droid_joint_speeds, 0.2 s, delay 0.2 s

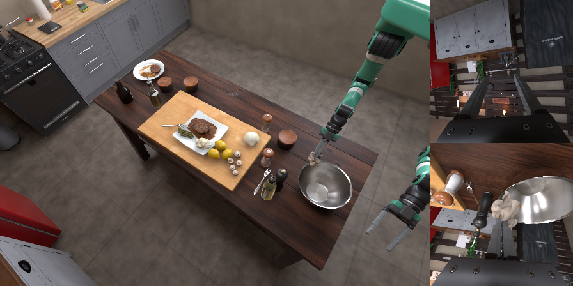R joints -20 -33 127 -2 -50 -3, 253 -114 1115, 65 21 -73, -38 92 -7, 2. L joints 10 -8 128 1 -50 0, 432 276 1284, 93 16 -34, -17 99 0, 58. Torso joints 587. Base. Camera 935 138 2119, -25 -49 -83, -85 53 -6

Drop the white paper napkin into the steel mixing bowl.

[0.02, -0.01, 0.00, 0.01, 0.00, -0.02, 1.00, -0.01, 0.00, 0.00, -0.01, 0.00, 0.01, 0.27, 0.000, -0.031, 0.032, 0.06]
